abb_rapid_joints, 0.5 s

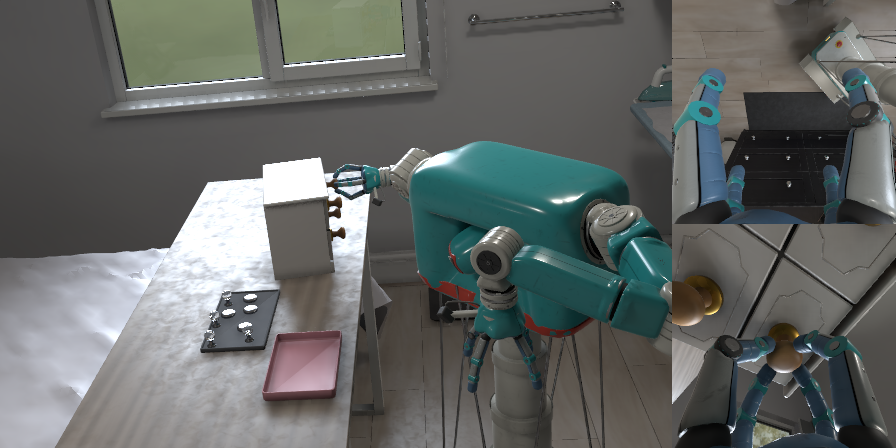R joints -31 21 115 70 108 -84 -63, -123 -771 177, 82 -58 0, -14 -19 97, 28, tips 0 -20 123, 21 0 122, 0 21 122, -20 0 122. L joints 72 68 -46 124 -79 105 -17, 378 254 253, 0 1 -100, 0 -100 -1, 126, tips 0 73 123, 73 0 123, 0 -73 123, -73 0 123. Torso joints 494. Base. Camera 1277 1009 1065, -56 -72 -41, -76 65 -11
T_ROB_R: MoveAbsJ [-31.2,20.8,114.6,70.4,108.3,-84.0,-62.5], vmax, fine, tool0;
T_ROB_R: g_MoveTo 27.8;
T_ROB_R: Set_thumb [0.0,-20.4,122.5];
T_ROB_R: Set_index [21.1,0.0,122.3];
T_ROB_R: Set_middle [0.0,20.8,121.7];
T_ROB_R: Set_ring [-19.9,0.0,122.3];
T_ROB_L: MoveAbsJ [71.5,67.5,-45.8,123.8,-78.9,104.6,-17.3], vmax, fine, tool0;
T_ROB_L: g_MoveTo 126.1;
T_ROB_L: Set_thumb [0.0,72.7,123.1];
T_ROB_L: Set_index [72.8,0.0,123.1];
T_ROB_L: Set_middle [0.0,-72.8,123.1];
T_ROB_L: Set_ring [-72.8,0.0,123.1];
Set_torso [494.3];
Set_base [0.0,0.0,0.0];

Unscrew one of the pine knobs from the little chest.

T_ROB_R: MoveAbsJ [-32.8,19.8,112.1,70.7,111.0,-82.1,-23.7], vmax, fine, tool0;
T_ROB_R: g_MoveTo 38.3;
T_ROB_R: Set_thumb [0.0,-25.7,123.0];
T_ROB_R: Set_index [26.1,0.0,122.7];
T_ROB_R: Set_middle [0.0,25.6,122.2];
T_ROB_R: Set_ring [-26.2,0.0,122.7];
Set_base [0.2,0.0,0.0];
